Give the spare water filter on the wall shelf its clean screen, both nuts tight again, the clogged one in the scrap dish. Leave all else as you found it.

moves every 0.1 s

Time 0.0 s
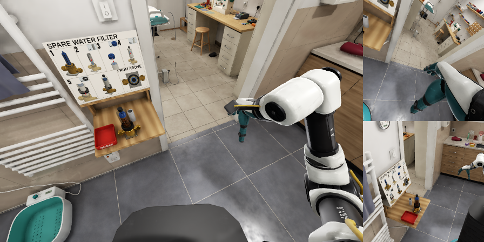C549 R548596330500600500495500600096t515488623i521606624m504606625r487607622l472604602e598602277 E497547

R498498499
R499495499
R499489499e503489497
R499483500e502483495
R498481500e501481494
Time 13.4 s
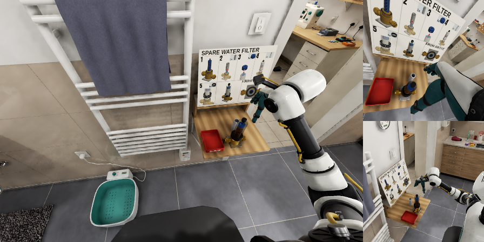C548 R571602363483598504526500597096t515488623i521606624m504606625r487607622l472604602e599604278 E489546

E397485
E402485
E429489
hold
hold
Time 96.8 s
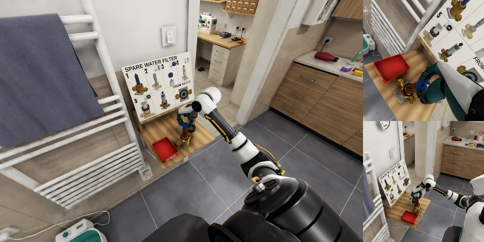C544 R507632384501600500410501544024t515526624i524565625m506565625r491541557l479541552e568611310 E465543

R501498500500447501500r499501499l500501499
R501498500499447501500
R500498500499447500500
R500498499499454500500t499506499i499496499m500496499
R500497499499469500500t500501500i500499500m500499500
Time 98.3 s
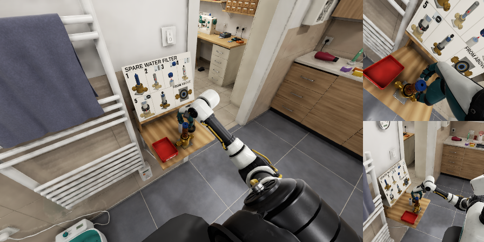C544 R507631384500600500438500578042t515518625i524575626m506575626r490540564l479539558e566615307 E465543

R499499499500556500500r500500502l500500502
R500499499500555499500r500500502
R500499499500555499500
R499499499499556499500t500506500i500494500m500494500
R499499498499558498500
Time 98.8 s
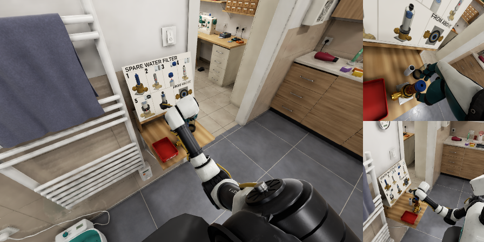C544 R508631384498600500528501596036t515521625i524572626m506573626r490540566l479539560e535626300 E465543

R499499498499558498500i500494500m500494500
R498499498499554498500t500505500i500494500m500494500
R499499498499543499500t500499500i500494500m500494500
R499498498499527499500t500499500i500494500m500494500
R500498498499507499500t501503499i500498499m500498499
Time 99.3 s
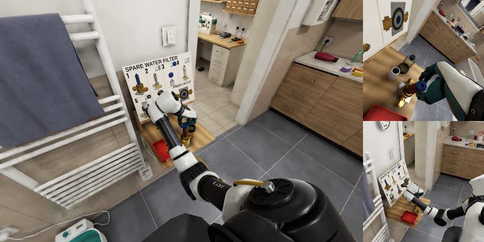C544 R508632384499600500584500554027t514523625i524565626m506565626r490540566l479539560e515620304 E465543

R499498498500489499500t501508499i499497499m500497499r500500499l500500499
R499499497500471500500t501512497i499495498m500495497r500500497l501500497
R499498498500455500500t501513497i499494498m500494497
R500498499500444500500i499493498r500500497l501501497
R500498499500440500500t499511498r500500497l501500497
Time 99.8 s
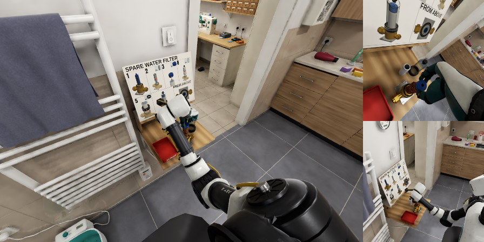C544 R508632384500600499534500594024t516526624i524565625m506565625r490540563l479539556e526625300 E465543

R500497499500441500500r500500497
R500497499500443500500r500500497l500500498
R500498498500445501500r500500497l500500498
R500498498500445501500
R500498498500445501500r500501498l500501498
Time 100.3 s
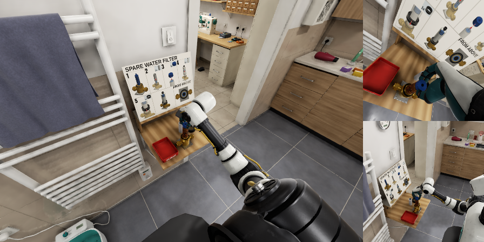C544 R508632384501600500449501586024t516526624i524565625m506565625r490540559l479539553e559619304 E465543

R500498499500446501500
R500498499500446501500
R500498499500447501500t499511497r499501499l500501499
R500498500499446501500
R500498500499447501500
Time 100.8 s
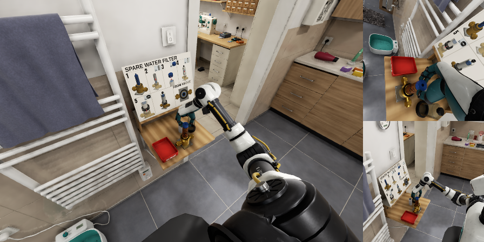C544 R507632384501600500401501511024t515526624i524565625m506565625r490541557l479541552e564607316 E465543

R500497500500449501500m500494498r500501499l500501499
R500497499500460500500
R500497499500476500500
R500497499500489500500
hold
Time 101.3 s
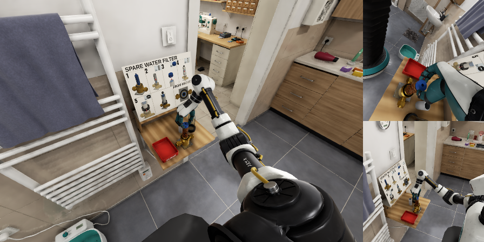C544 R508631384500600501411500455024t515526624i524565625m506565625r490542556l478542551e550603324 E465543

hold
hold
R500497499
R500496499
R500494499
R500494499
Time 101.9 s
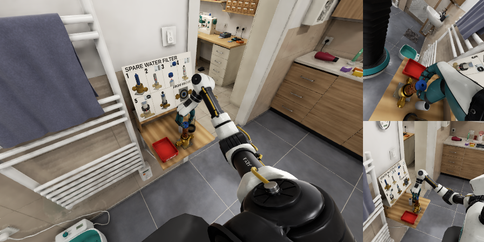C544 R508630384500600500411500455024t514526624i524565625m506565625r490542556l478542551e549603325 E465543

hold
hold
hold
R499496499500501500500
R499494499500502500500
R500490499500504500500
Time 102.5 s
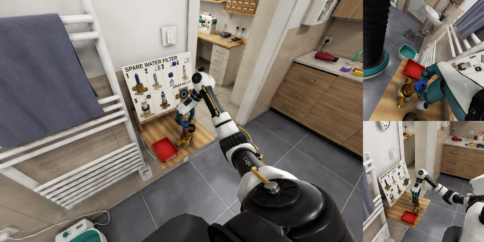C544 R508629384500600500410500456024t514526624i524564625m506565625r490542556l478542551e549602325 E465543

R501487498500506500500
R503485497500509500500
R507485497500512500500
R516491497500517500500
R525500496500520500500
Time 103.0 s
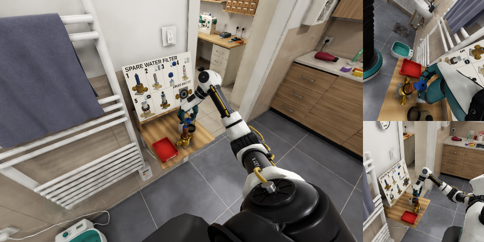C544 R512624383500600500403500477024t513526624i524564625m506565625r490542556l478542551e559601323 E465543

R533511495500523500500
R536520498500525500500
R535527505500526500500
R530531512500526500500
R523534519500526500500
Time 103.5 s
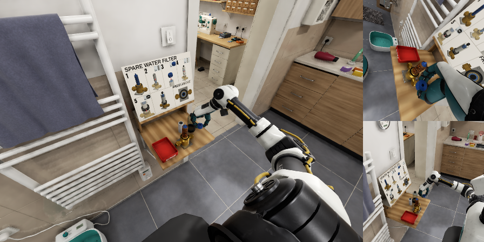C544 R528637386500600499402500520024t513526624i524564625m506565625r490542556l478542551e584595313 E465543

R518537523501526500500
R512540521501525500500
R508541515501524500500
R504537508500521500500
R502531503501517500500
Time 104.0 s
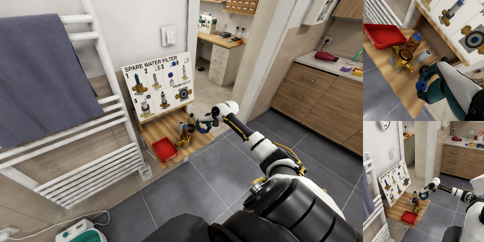C544 R534655394500600499416500555024t513526624i524564625m506565625r490542556l478542551e581604307 E465543

R500522500501512499500t502511498m500495499r500501499
R499515499501508499500
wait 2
R499498499
R499498499500500500500
hold
R499499499
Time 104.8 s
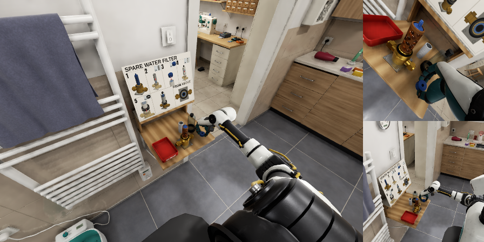C544 R534662395500600500424500565024t514526624i524564625m506565626r490543555l478542551e578609304 E465543

R500501499
R500503499
R499505499
R499507499
R499507499
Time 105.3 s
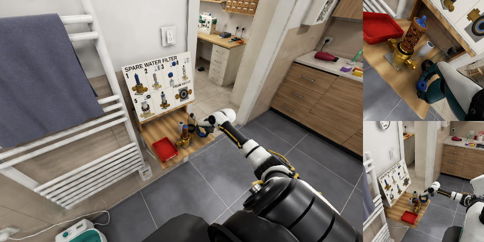C544 R534664395500600500424500565024t514526624i524564625m506565626r490543555l478542551e577610304 E465543

R499506499t501506499i499497499m500497499
R499504499t499500500i500499500m500499500
R500502499t500498500i500502500m500502500
Rt500496500i500504500m500505500
Rt501491500i500512500m500512500r500499502l500499501
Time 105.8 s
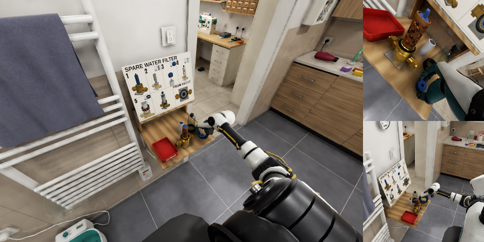C544 R534667395500600500424500565029t513523625i524566625m506567626r490543555l478542551e575611304 E465543

Rr500498506l501498505
Rt501496500m500506500r500499504l500499504
Rr500497504l501498504
Ri499500500r500499505l500499504
R499495499l501499504
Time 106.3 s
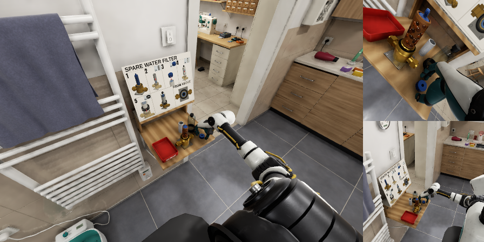C544 R534667395500600500424500565045t514517625i524577625m506577626r490539562l479539556e575611304 E465543

R499490499
R499482499500501500500r500500502l500500502
R500473499500502500500r500500501l500500501
R500461499500504500500
R499453499500505500500
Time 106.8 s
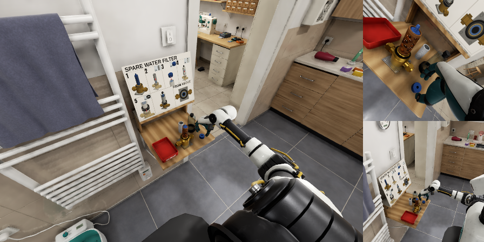C544 R534659395500600500425500566045t515517625i523576625m506577626r490540566l479539559e581606305 E465543

R497448498500506500500
R493448496500507500500
R484453493500507500500
R475461489500507500500
R464469485500508500500
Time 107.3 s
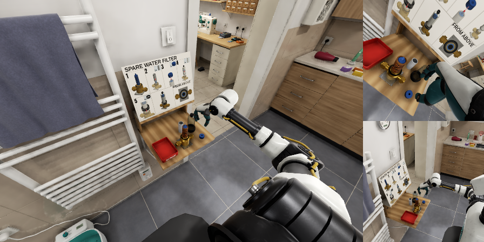C544 R528634392500600500434500575045t515517625i523576625m506577626r490540566l479539559e587597307 E465543

R457478482500508500500
R456486482500507500500
R461491485500505500500
R472494488499504500500
R482496492
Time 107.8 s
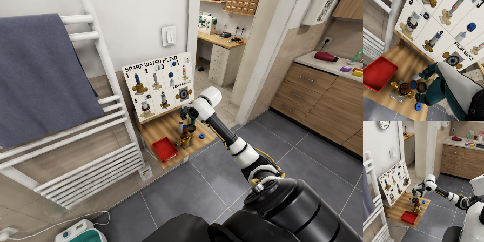C544 R510627385500600500443500582045t515517625i523576625m506577626r490540566l479539559e567614307 E465543

R491498495
hold
hold
hold
R500501500
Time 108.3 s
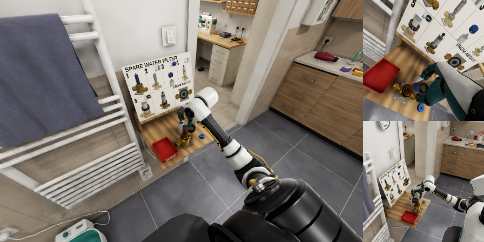C544 R507627384500600500443500582045t515517625i523576625m506577626r490540566l479539559e563616307 E465543

R500505500
R500512499
R499516499
R499519499
R499519499501500500500t500506500i500495500m500494499
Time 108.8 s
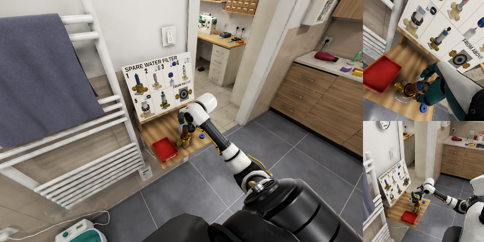C544 R507635384500600499443500582044t515517625i523576625m506577626r490540566l479539559e562618304 E465543

R500514499
R500509499i500495500m500494500
R499503499t500505500i500495500m500495500
Rt500504500i500495500m500495500
Rt500505500i500495500m500495500
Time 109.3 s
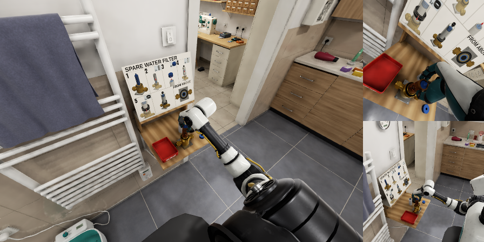C544 R508639384500600500443500582028t515524625i523568625m506567625r490540566l479539559e562620302 E465543

Rt501500500i500495500m500495500
Ri500499500m500498500
R500497499t501507498i500497499m500498499
R500493499t501515496i500496498m500497498r500500498l500501498
R500486499t501518496i499494498m500495498r500500497l501500497
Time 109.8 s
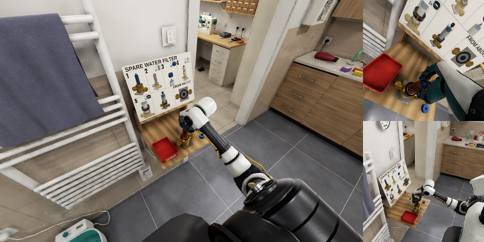C544 R508637384500600500443500582025t515526624i524567625m506566625r490540565l479539558e562620302 E465543

R499479499t500515496i499493498l501501497
R499472499i499492498m500494498r500500497l501501497
R499467499r500500497
R499462499t501513497l500500498
R499461498r500500497l500500498
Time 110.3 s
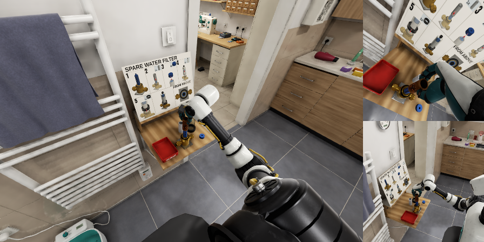C544 R508623384500600500443500582024t515527624i524566625m506566625r490540560l479540554e563615308 E465543

R495463494
R490467489r500501497l500501498
R481474481
R472480474
R463487473r499501499l500501499
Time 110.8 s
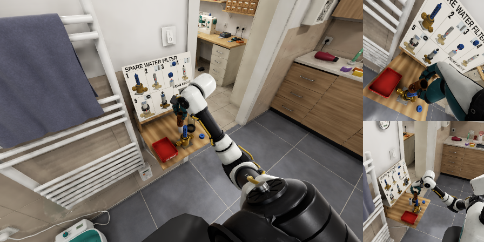C544 R499610376500600501443499582024t514527624i524566625m506566625r490541557l479541552e552616312 E465543

R456493477
R451499485
R450504494t502514496r500501499l500500499
R454511500
R463518502
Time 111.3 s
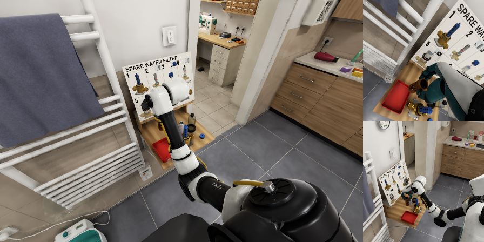C544 R477612372500600500443500582024t515527624i524566625m506566625r490542556l478542551e514620304 E465543

R475527501
R487536499
R495543499
R498546498
R499544498
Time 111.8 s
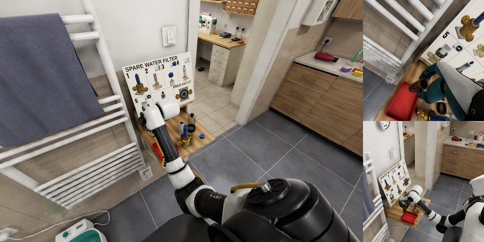C544 R472632373500600500443500582024t515527624i524566625m506566625r490542556l478542551e511626293 E465543

R499538498
R500530499
R500520499
R500511499
hold
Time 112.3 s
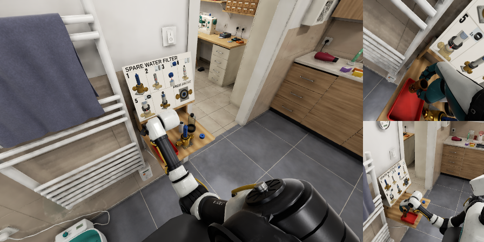C544 R472645373500600500443500582024t515527624i524566625m506566625r490542556l478542551e515629288 E465543

hold
hold
R500501499t502513497m499493497r500501500
R500505499
R500511498
R500515498
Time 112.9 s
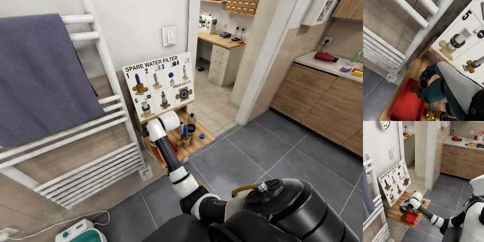C544 R472646373500600500443500582024t516527624i524566625m506565625r490543556l478542551e516630287 E465543

R500515498
R500513498t501510498i499494499m500496499
R500507499500501500500t500504500i500498500m500498500
R500503499t500499500i500501500m500501500
Rt500497500i500503500m500503500
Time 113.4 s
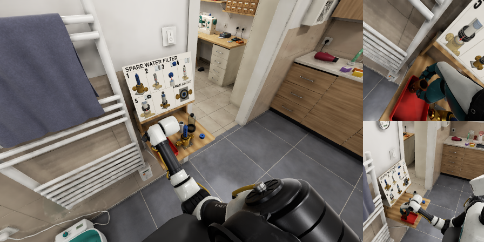C544 R472653373500600500444500583026t515525625i524567626m506566625r490543556l478542551e517630285 E465543

Rt500495500i500505500m500505500
Rt500490500i500510500m500510500r500499502l500498504
Rt500493500i500508500r500498506l500499503
Rr500499504l501498506
Rr500499503
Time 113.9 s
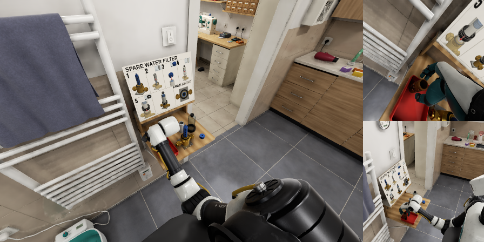C544 R472653373500600500444500583045t515516625i524577626m506576625r490541561l478540554e517631285 E465543

R499497499r500500502l500500503
R499492499l500500502
R501485500500499500500m501501500r500500502l500500502
R503478502501498500500r500500502
R508475508501496500500r500500502
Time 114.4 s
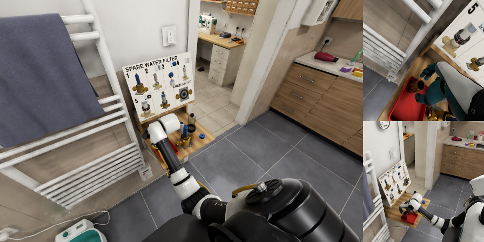C544 R472649373500600500443500582046t515516624i524577626m506577625r490541563l478539559e517630287 E465543

R514475515500493500500r500500502l501500501
R522479524500491500500
R529485531500490500500
R534492536500489500500r500499501
R536496539500488500500
